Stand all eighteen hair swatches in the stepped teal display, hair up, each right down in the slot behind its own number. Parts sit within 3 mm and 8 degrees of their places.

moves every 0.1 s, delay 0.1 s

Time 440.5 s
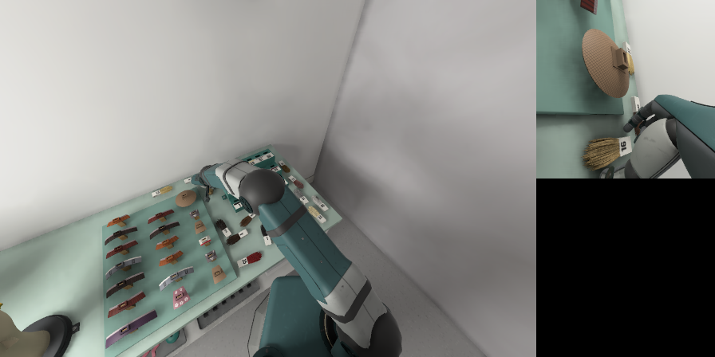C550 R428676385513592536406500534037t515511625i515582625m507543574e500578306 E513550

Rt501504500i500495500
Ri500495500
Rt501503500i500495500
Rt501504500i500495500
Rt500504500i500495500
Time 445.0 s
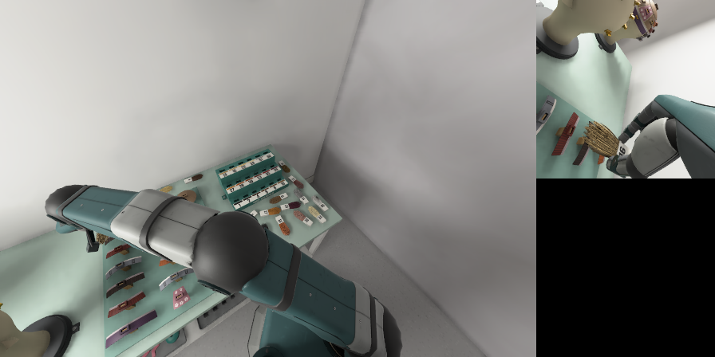C550 R374628306494592538402501482013t515525625i515562626m507544571e488563269 E513550

R479536467500495500500
R480540469500495500500
R481539470500495501500
R481539470500495501500
R481539469500495500500
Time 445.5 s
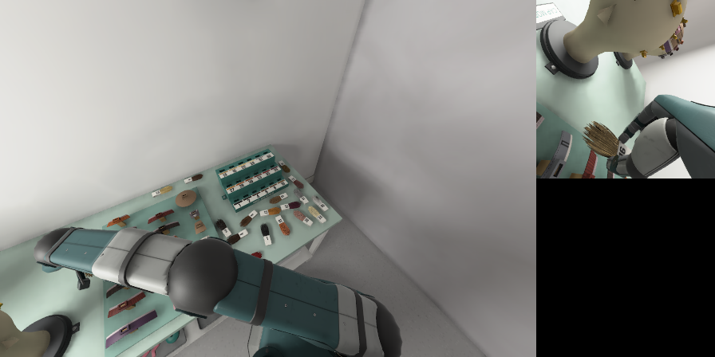C550 R363648289490592537404500473013t515525625i515562626m507544571e478577264 E513550

R480540470500495500500
R481539471500496501500
R484536474500496501500
R487532479
R493525488499499500500
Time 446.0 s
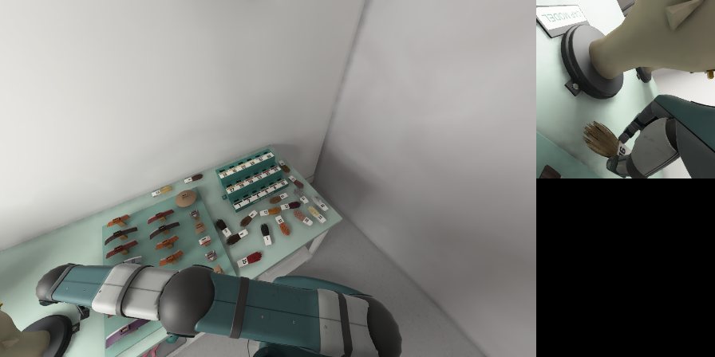C550 R353669275487592536406500465013t515525625i515562626m507544571e469596259 E513550

R498518496498502500500
R499508500493508498500
R498502501488514497500
R499500502488515497500
R500499502490512498500i500498499
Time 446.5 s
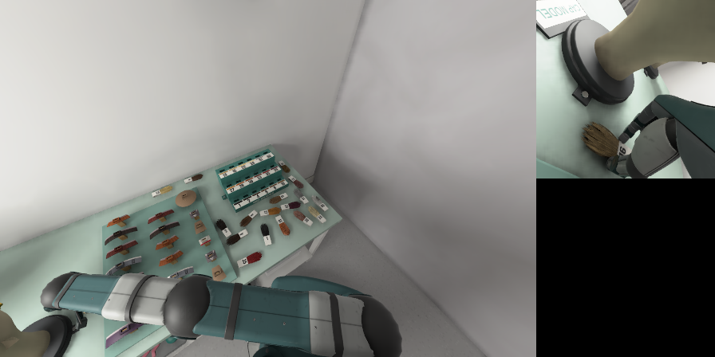C550 R351676273494597526402500478013t514525625i515562626m507544571e468606260 E513550

R500500501494507499500t500501500i500499500
Rt501499500i500501500
R500500500500500500500t501496500i500503500
Rt501495500i500506500
Rt501492500i500512500m500500502
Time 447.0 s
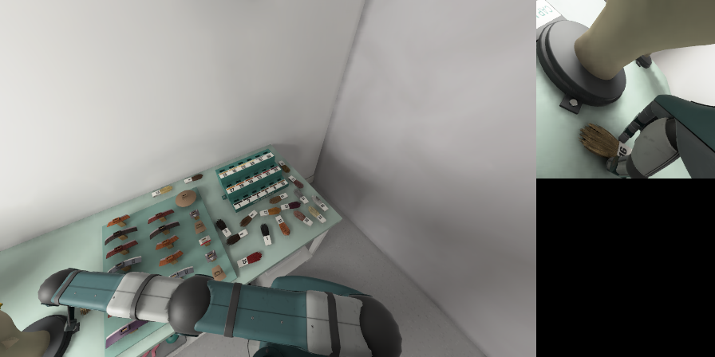C550 R351676273497598519401500487016t514523625i515564626m507544571e467608260 E513550

Rt501493499
Ri500508499m500500502
Rt500499499m499500502
R500500500503497501500t500504500
R500499501506493502500i500498500
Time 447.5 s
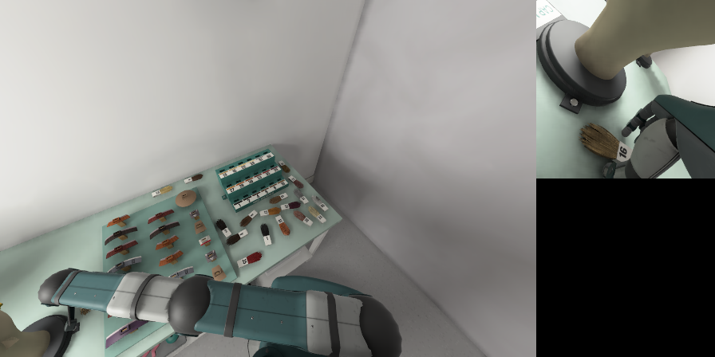C550 R351676273497598520401500486028t515516624i515576625m506543573e467607260 E513550

R500499501508491502500t500505501i500497501
R500500501508490502500t500502500
R500500501508490502500
R500500501507492502500
R500500500504495501500
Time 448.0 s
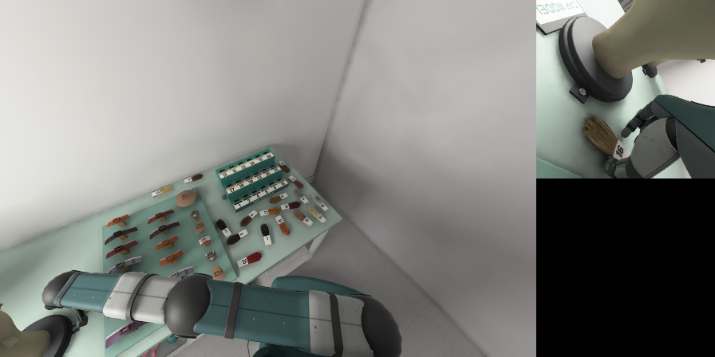C550 R351676274489594532405500469023t515521624i515574626m506543574e468602260 E513550

hold
hold
hold
R501500500
R502501500t500504500i500494500
R501501500
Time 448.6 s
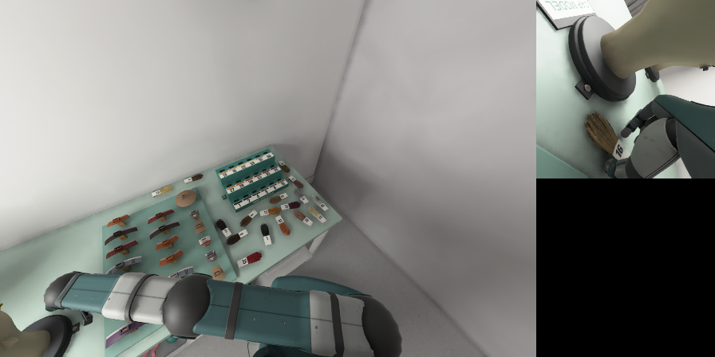C550 R351676274488593534406500467022t515521624i515573626m506543574e468601260 E513550

Ri500494499
Rt500504500i500493499
hold
Rt500504500i500496500
Rt500504500i500497500
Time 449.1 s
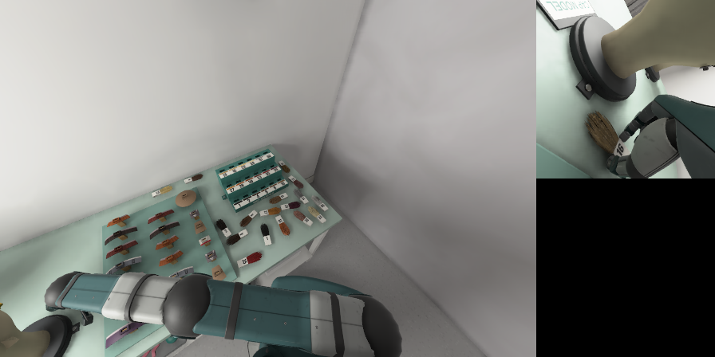C550 R351676274488593534406500467012t515526624i516564625m506543574e468602260 E513550

Rt500505500i500496500
Rt501502499i500498499
Rt501506498i501495498m500500498
Rt501510497i501491497m501500497
hold
R500499500t501506499i501495499m500500497
R500493500t501503500i500497500m500500497
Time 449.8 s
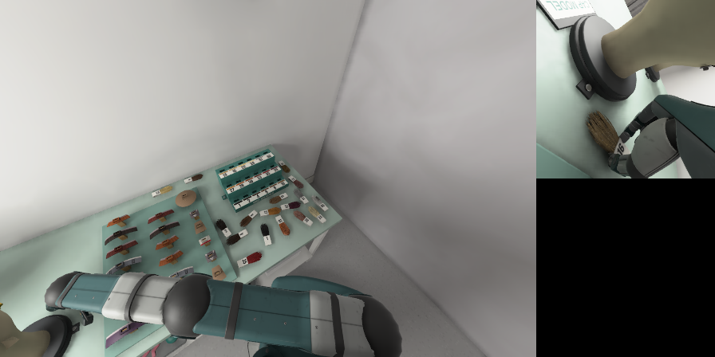C550 R351676274488593534406500467010t515528624i515563625m507544571e468602260 E513550

R500485501m500500497
R502477504499502500500m500500497
R505471511498504501500t500505499i501495499
R509463524495510503500
R513456536491516505500
